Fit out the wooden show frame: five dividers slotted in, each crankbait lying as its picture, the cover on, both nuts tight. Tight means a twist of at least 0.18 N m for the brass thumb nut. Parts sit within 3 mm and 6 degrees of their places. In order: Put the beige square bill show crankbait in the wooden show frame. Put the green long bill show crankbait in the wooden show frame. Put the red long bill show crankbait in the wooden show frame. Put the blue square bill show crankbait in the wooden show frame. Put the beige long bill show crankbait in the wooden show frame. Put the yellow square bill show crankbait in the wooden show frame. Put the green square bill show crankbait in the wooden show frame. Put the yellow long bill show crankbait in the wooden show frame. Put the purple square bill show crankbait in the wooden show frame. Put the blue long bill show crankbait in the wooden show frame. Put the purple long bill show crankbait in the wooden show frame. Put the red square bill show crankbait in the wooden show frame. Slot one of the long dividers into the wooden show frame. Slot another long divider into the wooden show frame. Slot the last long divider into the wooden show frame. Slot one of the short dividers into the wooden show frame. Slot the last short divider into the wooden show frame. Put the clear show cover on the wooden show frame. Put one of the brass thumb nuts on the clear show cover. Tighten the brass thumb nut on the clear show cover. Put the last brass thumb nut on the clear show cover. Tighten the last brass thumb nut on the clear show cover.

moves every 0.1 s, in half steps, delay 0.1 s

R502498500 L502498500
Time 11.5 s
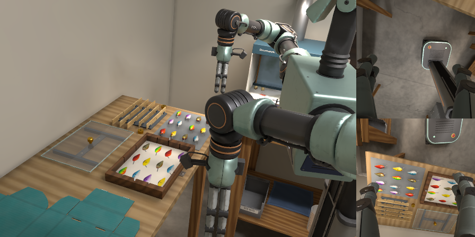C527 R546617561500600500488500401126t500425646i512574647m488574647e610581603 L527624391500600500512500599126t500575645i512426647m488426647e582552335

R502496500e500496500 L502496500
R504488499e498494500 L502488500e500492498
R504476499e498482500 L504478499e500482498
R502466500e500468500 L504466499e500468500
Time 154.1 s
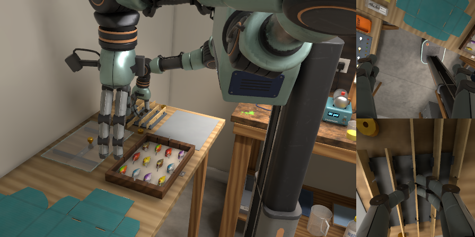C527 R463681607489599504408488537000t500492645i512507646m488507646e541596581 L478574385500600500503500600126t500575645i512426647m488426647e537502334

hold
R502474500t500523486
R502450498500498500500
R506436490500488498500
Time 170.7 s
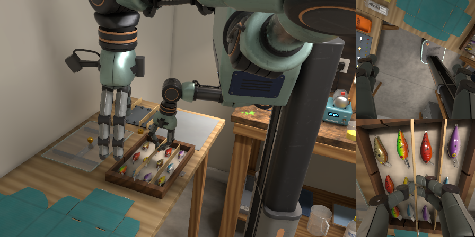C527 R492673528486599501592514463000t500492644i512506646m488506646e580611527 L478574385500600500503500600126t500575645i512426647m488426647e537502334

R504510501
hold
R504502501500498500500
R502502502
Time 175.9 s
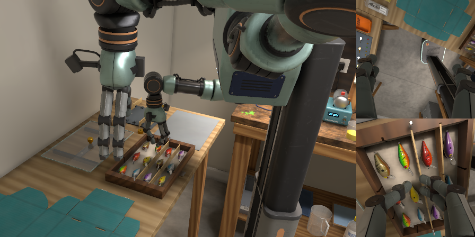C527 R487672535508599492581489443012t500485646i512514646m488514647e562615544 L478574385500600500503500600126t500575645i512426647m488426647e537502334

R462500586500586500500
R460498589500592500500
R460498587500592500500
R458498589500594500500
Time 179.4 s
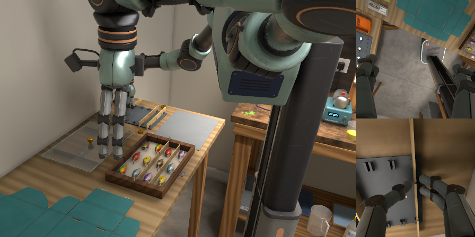C527 R445681614489599505408488537012t500485646i512514646m488514647e517597574 L478574385500600500503500600126t500575645i512426647m488426647e537502334

hold
Rt500505500i500496500m500496500
Rm500495500
Rt500506500i500496500m500495500
Rt500506500i500495500m500495500
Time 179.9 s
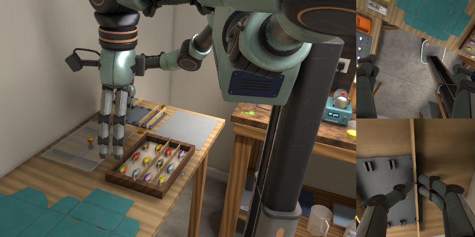C527 R445681614489599505408488537007t500488646i512512646m488512647e517597574 L478574385500600500503500600126t500575645i512426647m488426647e537502334

Rt500505500i500495500m500495500
Rt500502500i500495500m500495500
Rt500506497i500497498m500496498
Rt500516492i500490495m500489495
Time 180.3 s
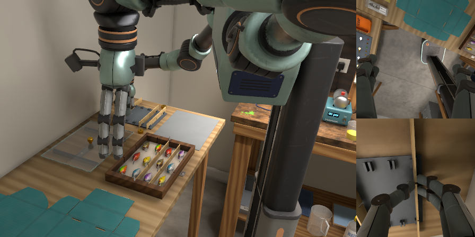C527 R445681614489599505408488537000t500491647i512509647m488509647e517597574 L478574385500600500503500600126t500575645i512426647m488426647e537502334

Rt500524485i500484491m500483490
Rt500526484i500481490m500481489
Ri500481490m500480489
hold
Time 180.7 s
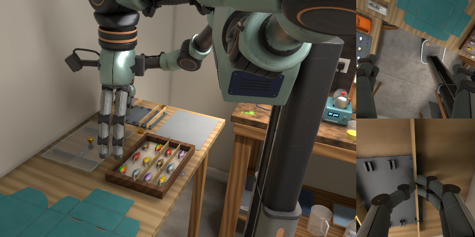C527 R445682614489599505408488537000t500494645i512508646m488508646e517597574 L478574385500600500503500600126t500575645i512426647m488426647e537502334

Rm500480490
hold
hold
R502476500
R502452498500498500500
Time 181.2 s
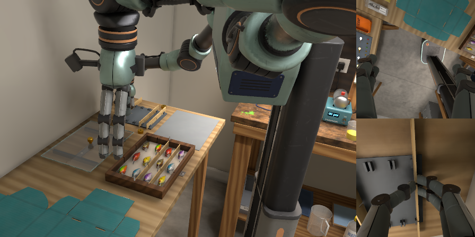C527 R445681614489599504408488537000t500494645i512508646m488508646e517597574 L478574385500600500503500600126t500575645i512426647m488426647e537502334

R506436490500488500500
R513436477500474498500
R521458454501450496500
R528484434501430494500
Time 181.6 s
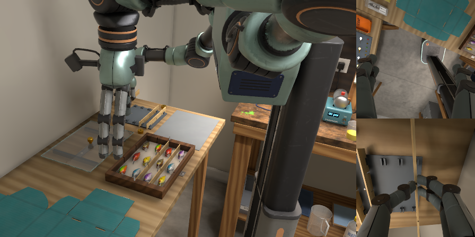C527 R447669610490599503403489524000t500494645i512508646m488508646e525595579 L478574385500600500503500600126t500575645i512426647m488426647e537502334

R534496421500414492500
R535498417502408491500
R534500413503404493500
R534500413503404493500
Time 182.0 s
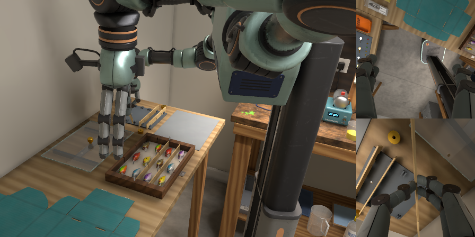C527 R454668593494600500409495460000t500494645i512508646m488508646e534597579 L478574385500600500503500600126t500575645i512426647m488426647e537502334

R536498414505406495500
R536498412505406495500
R536498414507404496500
R536498412508402498500
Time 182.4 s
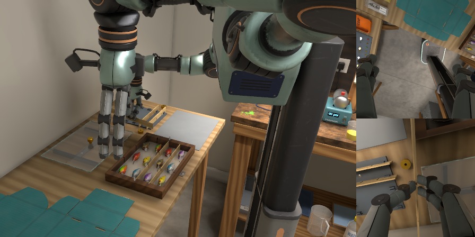C527 R462668575498600502457500410000t500494645i512508646m488508646e542602574 L478574385500600500503500600126t500575645i512426647m488426647e537502334

R538500412508402498500
R538500412508404500500
R536498414507406503500
R538498414505404505500
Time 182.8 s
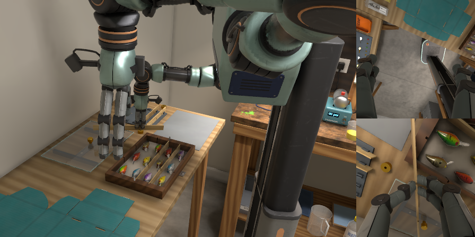C527 R470668556494600506527507404000t500494645i512508646m488508646e551610562 L478574385500600500503500600126t500575645i512426647m488426647e537502334

R537500418505408505500
R534500423505412505500
R529498436505426503500
R524502450503440503500
